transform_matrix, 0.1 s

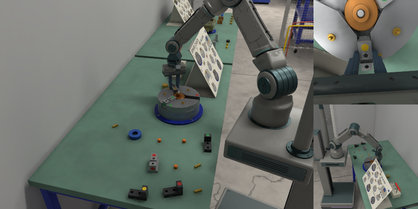R 554 -113 944, 0 0 -100, 72 70 1, 26. Base. Camera -47 1029 1679, 44 -71 -55, -86 -51 -4
matrix: -0.699 0.715 0.003 0.554 0.716 0.699 0.004 -0.113 0.001 0.005 -1.000 0.944; gripper: 0.026
base: 0.000 0.000 0.000

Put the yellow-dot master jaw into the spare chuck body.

matrix: -0.697 0.717 0.004 0.544 0.717 0.697 0.009 -0.102 0.004 0.009 -1.000 0.946; gripper: 0.000
